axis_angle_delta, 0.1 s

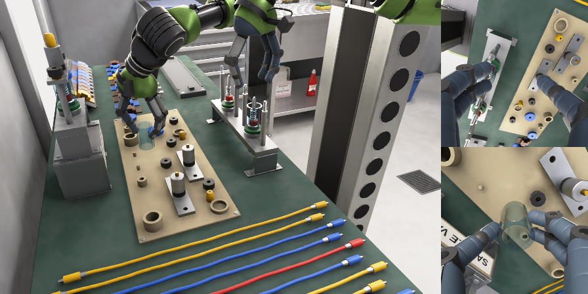R 535 19 107, 0 0 -100, -82 58 0, 30, tips 0 -24 145, 12 23 146, -12 23 147. L 315 141 245, 0 0 -100, 97 25 0, 52, tips 0 35 146, 12 -34 147, -12 -34 147. Base. Camera 605 718 478, -30 -79 -53, -93 36 -2

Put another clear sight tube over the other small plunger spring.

right position: -4.9 -1.9 3.6; rotation: 0.00 0.35 0.94 1.0; gripper: 1.6; thumb: 0.0 0.7 -0.2; index: 0.0 -0.6 -0.1; middle: 0.0 -0.5 -0.2
left position: 0.0 0.0 0.0; gripper: 5.2; thumb: 0.0 0.0 0.0; index: 0.0 0.0 0.0; middle: 0.0 0.0 0.0
base: 0.0 0.0 0.0
